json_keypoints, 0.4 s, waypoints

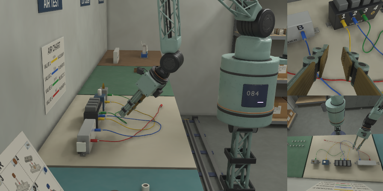R 244 -634 971, -31 -57 -76, -87 50 -2, 33. Base. Camera 1775 -593 1484, -96 2 -27, 2 100 2
{"arm": {"points": [280.9, -565.7, 1062.5, 266.8, -647.2, 971.5, 220.3, -620.7, 970.7]}, "base": [0.0, 0.0, 0.000]}

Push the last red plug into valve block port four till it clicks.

{"arm": {"points": [164.7, -518.0, 1062.0, 124.0, -588.4, 969.8, 89.0, -547.9, 969.9]}}
